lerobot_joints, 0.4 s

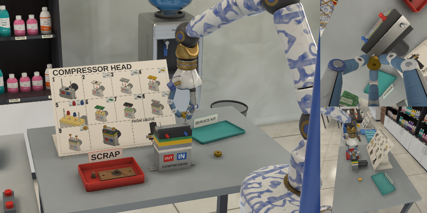R joints -3 23 13 100 -6 58 23, 505 101 181, 0 0 -100, 100 -8 0, 20, tips 0 -18 146, 16 10 146, -15 9 146. Torso joints 539. Base. Camera -753 1001 797, 79 -50 -36, -54 -84 1
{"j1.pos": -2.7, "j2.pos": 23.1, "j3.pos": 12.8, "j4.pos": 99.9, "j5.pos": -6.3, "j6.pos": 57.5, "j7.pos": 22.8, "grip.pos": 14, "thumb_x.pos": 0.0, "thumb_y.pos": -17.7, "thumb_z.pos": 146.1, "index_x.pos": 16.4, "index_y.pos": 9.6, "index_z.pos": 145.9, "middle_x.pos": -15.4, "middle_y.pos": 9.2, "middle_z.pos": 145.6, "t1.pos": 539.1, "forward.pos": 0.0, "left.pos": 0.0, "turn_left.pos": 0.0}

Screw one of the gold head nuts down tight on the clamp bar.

{"j1.pos": -2.9, "j2.pos": 23.5, "j3.pos": 12.8, "j4.pos": 100.8, "j5.pos": -6.5, "j6.pos": 56.2, "j7.pos": 23.0, "grip.pos": 4, "thumb_x.pos": 0.0, "thumb_y.pos": -7.8, "thumb_z.pos": 141.3, "index_x.pos": 4.3, "index_y.pos": 2.1, "index_z.pos": 139.2, "middle_x.pos": -4.0, "middle_y.pos": 2.6, "middle_z.pos": 139.3, "t1.pos": 539.1, "forward.pos": -0.1, "left.pos": 0.0, "turn_left.pos": 0.0}
